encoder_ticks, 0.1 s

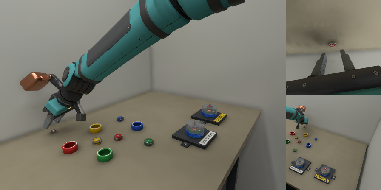R joints 9 10 108 31 24 -42, 857 -82 41, 67 10 -73, -16 99 0, 39. Base. Camera 288 268 300, 46 -84 -28, -88 -46 -4
2153,2157,3273,2399,2325,1567,39,0,0,2048

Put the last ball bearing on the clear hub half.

2153,2158,3275,2404,2322,1562,39,0,0,2048
